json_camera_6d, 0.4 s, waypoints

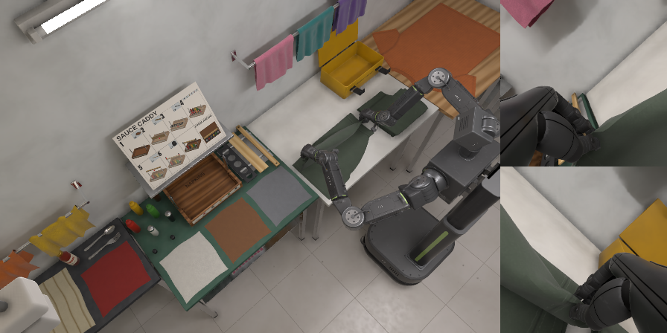R 620 -256 2063, -5 30 95, -64 -74 20, 2, tips 12 29 105, 18 44 106, 3 42 106, -11 40 103, -23 40 92. L 291 -63 1874, -6 29 95, 64 75 -19, 0, tips 16 -30 105, 18 -42 105, 3 -39 105, -11 -38 102, -23 -40 92. Base. Camera 1821, -10 -48 -87
{"right": {"position": [0.620, -0.256, 2.063], "rotation": [-0.768, 0.598, -0.228, -0.638, -0.744, 0.196], "gripper": 0.002, "thumb": [0.012, 0.029, 0.105], "index": [0.018, 0.044, 0.106], "middle": [0.003, 0.042, 0.106], "ring": [-0.011, 0.040, 0.103], "little": [-0.023, 0.040, 0.092]}, "left": {"position": [0.291, -0.063, 1.874], "rotation": [0.768, -0.597, 0.232, 0.637, 0.748, -0.186], "gripper": 0.000, "thumb": [0.016, -0.030, 0.105], "index": [0.018, -0.042, 0.105], "middle": [0.003, -0.039, 0.105], "ring": [-0.011, -0.038, 0.102], "little": [-0.023, -0.040, 0.092]}, "base": [0.000, 0.000, 0.000]}

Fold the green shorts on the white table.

{"right": {"position": [0.621, -0.255, 2.064], "rotation": [-0.769, 0.596, -0.232, -0.637, -0.748, 0.187], "gripper": 0.000, "thumb": [0.019, 0.071, 0.077], "index": [0.015, 0.017, 0.091], "middle": [0.005, 0.028, 0.098], "ring": [-0.011, 0.038, 0.102], "little": [-0.023, 0.041, 0.092]}, "left": {"position": [0.296, -0.056, 1.875], "rotation": [0.768, -0.596, 0.234, 0.636, 0.753, -0.169], "gripper": 0.000, "thumb": [0.019, -0.071, 0.078], "index": [0.014, -0.016, 0.090], "middle": [0.005, -0.029, 0.098], "ring": [-0.011, -0.039, 0.102], "little": [-0.023, -0.041, 0.092]}, "base": [0.000, 0.000, 0.000]}
